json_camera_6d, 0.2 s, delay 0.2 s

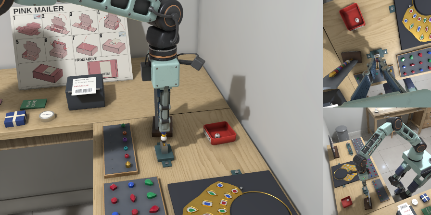R 5 38 870, 1 86 52, 16 51 -85, 11. Base. Camera 594, -2 -85 -52
{"arm": {"position": [0.005, 0.038, 0.870], "rotation": [0.987, -0.094, 0.132, 0.161, 0.510, -0.845], "gripper": 0.011}, "base": [0.000, 0.000, 0.000]}

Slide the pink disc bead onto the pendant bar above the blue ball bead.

{"arm": {"position": [0.005, 0.041, 0.872], "rotation": [0.987, -0.097, 0.130, 0.161, 0.510, -0.845], "gripper": 0.006}, "base": [0.000, 0.000, 0.000]}
